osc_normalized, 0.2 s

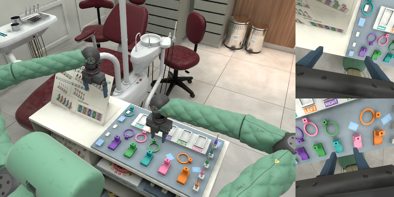R 620 -11 178, 0 -1 -100, -1 -100 1, 44. L 670 380 268, 0 0 -100, 0 -100 0, 110. Base. Camera -75 -323 1055, 68 36 -64, 48 -88 1

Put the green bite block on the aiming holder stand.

[-0.006, 0.297, -0.180, 0.000, 0.000, 0.000, 0.19, 0.000, 0.000, 0.000, 0.000, 0.000, 0.000, -1.00, 0.000, 0.000, 0.000]
